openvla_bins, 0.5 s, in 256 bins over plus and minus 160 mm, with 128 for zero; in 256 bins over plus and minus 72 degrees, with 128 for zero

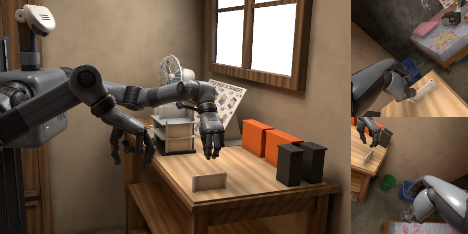R -109 105 942, -1 98 21, 100 3 -7, 50, tips 17 14 124, 27 80 125, 6 80 125, -13 40 67. L 109 120 1249, 0 99 14, -28 -13 95, 19, tips 17 -29 124, 25 -64 125, 6 -65 125, -13 -40 67. Base. Camera 1262, 1 -98 -21

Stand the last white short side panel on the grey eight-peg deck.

128 128 128 128 128 128 132 128 128 128 128 128 128 128 128 128 128 128 128 130 152 126 128 128 128 51 128 128 128 128 128 128 128 128 128 128 128 128 128 128 128
